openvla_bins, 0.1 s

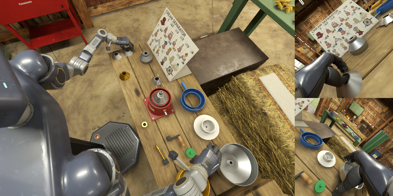R 243 249 596, 21 24 95, 77 -64 -1, 96, tips 15 -12 123, 21 106 124, 4 106 125, -13 107 122, -28 104 102. L -143 -394 1085, 38 32 87, -92 26 31, 13, tips 15 -33 125, 24 -61 126, 6 -61 125, -10 -40 66, -22 -39 59. Base. Camera 864, -1 -40 -92

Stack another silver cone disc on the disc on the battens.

128 128 128 128 128 128 255 128 128 128 128 128 128 128 128 128 128 128 128 128 128 128 128 128 128 128 128 128 31 128 126 128 128 130 128 128 129 128 128 128 128 128 128 128 128 128 128
